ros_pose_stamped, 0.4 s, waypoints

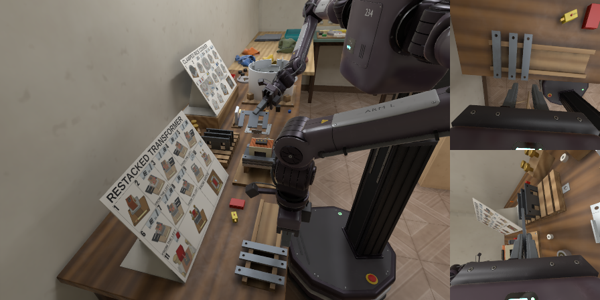R 406 -187 145, 67 58 -46, -14 -51 -85, 6. L 391 384 91, 0 0 -100, -28 -96 0, 28. Base. Camera 514 775 629, 3 -82 -57, -100 0 -6
right_pose: {position: {x: 0.4056, y: -0.1869, z: 0.1452}, orientation: {x: -0.819, y: 0.238, z: -0.285, w: 0.437}}
right_gripper: {position: 0.0058}
left_pose: {position: {x: 0.3907, y: 0.3840, z: 0.0912}, orientation: {x: 0.990, y: -0.142, z: 0.000, w: 0.002}}
left_gripper: {position: 0.0285}
base: {forward: 0.0000, left: 0.0000, turn_left: 0.000}

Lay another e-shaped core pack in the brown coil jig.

right_pose: {position: {x: 0.3722, y: -0.0790, z: 0.1105}, orientation: {x: -0.670, y: 0.272, z: -0.275, w: 0.633}}
right_gripper: {position: 0.0000}
left_pose: {position: {x: 0.3910, y: 0.3844, z: 0.0909}, orientation: {x: 0.990, y: -0.143, z: 0.000, w: 0.002}}
base: {forward: 0.0001, left: 0.0000, turn_left: 0.000}
